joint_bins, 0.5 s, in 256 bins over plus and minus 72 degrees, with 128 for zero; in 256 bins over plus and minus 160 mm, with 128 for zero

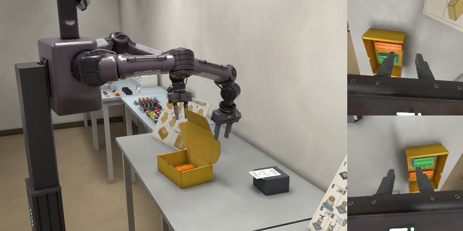R joints 93 23 -116 54 -65 30 36, 620 -180 232, -5 26 -96, -100 1 5, 42. L joints 97 22 -126 57 -56 36 43, 619 179 233, -5 -26 -97, 100 0 -6, 41. Torso joints 885. Base. Camera -332 -1642 813, 43 86 -27, 89 -45 -4

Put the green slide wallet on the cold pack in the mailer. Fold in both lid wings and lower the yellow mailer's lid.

121 124 128 124 133 124 129 59 121 125 129 126 132 122 129 61 128 128 128 128
